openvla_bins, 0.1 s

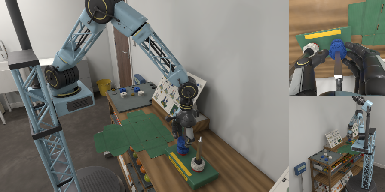R 197 211 901, 4 89 45, -22 -44 87, 55, tips 0 -37 176, 30 31 177, 0 41 179, -30 30 177. Base. Camera 740, -5 -89 -45

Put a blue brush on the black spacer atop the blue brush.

122 121 130 128 131 130 97 128 127 128 128 129 128 128 129 128 128 130 128 128 128 128
